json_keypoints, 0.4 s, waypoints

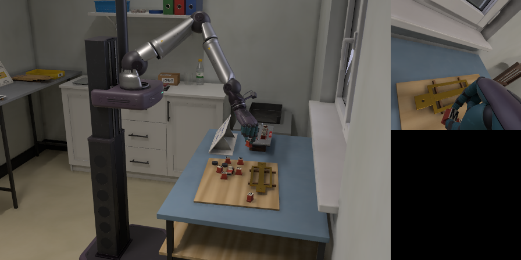R 594 -55 132, 0 -1 -100, 73 -68 0, 6, tips 15 32 124, 16 62 125, 7 45 63, -10 42 56, -22 42 51. Base. Camera 750 -1660 750, -22 91 -34, 97 24 1
{"arm": {"points": [594.0, -54.1, 251.6, 584.2, -46.0, 131.6, 603.5, -64.1, 131.7], "thumb": [15.5, 31.7, 124.0], "index": [15.6, 61.5, 124.7], "middle": [6.7, 44.7, 63.1], "ring": [-10.2, 42.5, 56.1], "little": [-22.0, 42.2, 51.0]}, "base": [0.0, 0.0, 0.000]}

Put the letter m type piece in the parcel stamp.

{"arm": {"points": [593.7, 115.3, 251.6, 583.6, 118.7, 131.7, 602.5, 112.2, 131.6], "thumb": [16.5, 43.5, 120.5], "index": [17.1, 50.7, 121.5], "middle": [6.6, 44.7, 63.1], "ring": [-10.3, 42.6, 55.8], "little": [-21.6, 42.2, 51.1]}, "base": [0.0, 0.1, 0.000]}
